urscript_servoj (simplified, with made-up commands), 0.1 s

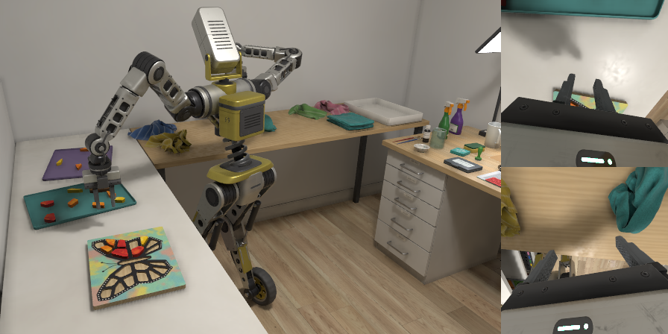R joints -8 110 27 120 -64 95 -142, 321 -338 257, 0 0 -100, 0 -100 0, 110. L joints 32 142 -109 101 149 -39 -103, -48 611 88, 0 0 -100, -40 -92 0, 35. Torso joints 393. Base. Camera -1236 1160 750, 64 -66 -39, -72 -70 1
right: servoj([-0.1400, 1.9218, 0.4670, 2.1029, -1.1114, 1.6516, -2.4816])
right: rq_move(0)
left: servoj([0.5506, 2.4731, -1.8992, 1.7635, 2.5924, -0.6736, -1.8063])
left: rq_move(173)
set_torso([0.393])
set_base([0.000, 0.000, 0.0000])

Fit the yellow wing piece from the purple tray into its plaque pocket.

left: servoj([0.5024, 2.4127, -1.7356, 1.7664, 2.5084, -0.6949, -1.5826])
